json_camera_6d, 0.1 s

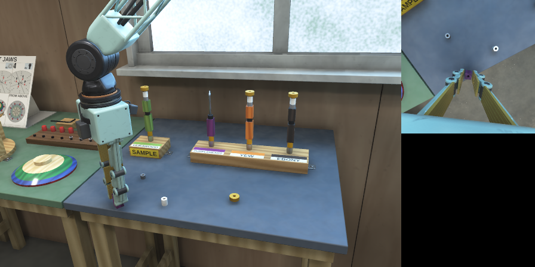R -211 148 861, 4 91 41, 59 31 -75, 28. Base. Camera 515, -5 -91 -41
{"arm": {"position": [-0.211, 0.148, 0.861], "rotation": [0.805, -0.274, 0.526, 0.592, 0.305, -0.746], "gripper": 0.028}, "base": [0.000, 0.000, 0.000]}

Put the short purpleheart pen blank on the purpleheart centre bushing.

{"arm": {"position": [-0.211, 0.148, 0.861], "rotation": [0.805, -0.275, 0.526, 0.592, 0.304, -0.747], "gripper": 0.012}, "base": [0.000, 0.000, 0.000]}
